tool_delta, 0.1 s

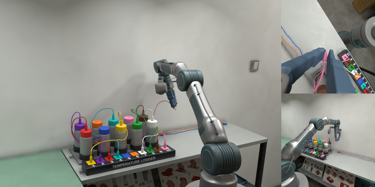R 215 446 1679, 33 91 -23, -36 -10 -93, 11. Base. Camera 691, 1 22 98, 100 -3 0

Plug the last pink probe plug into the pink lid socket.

R472536462492480521489 B500500500
